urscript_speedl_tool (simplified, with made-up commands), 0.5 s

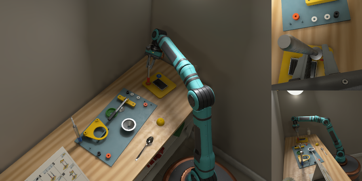R 91 1151 1166, -29 82 -49, -86 0 51, 21. Base. Camera 1347, 0 77 64, 100 0 0

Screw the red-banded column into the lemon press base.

speedl(in_tool([0.000, 0.000, 0.000, -0.44, 0.00, 0.62]), a=5)
rq_move(234)
set_base([0.000, 0.000, 0.000])
